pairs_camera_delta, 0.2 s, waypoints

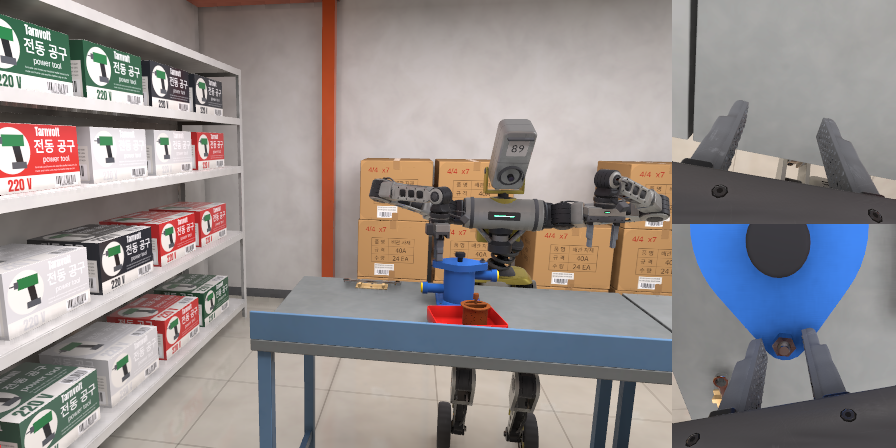R 351 111 1629, 0 99 17, 1 17 -99, 31. L 857 64 1533, -1 99 17, -99 -3 15, 60. Base. Camera 1384, 1 -99 -17

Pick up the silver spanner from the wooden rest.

R: position x=+0 y=-11 z=-2 rotation rx=+0.1 ry=-0.1 rz=+0.0 | L: rotation rx=+0.0 ry=+0.0 rz=+0.0
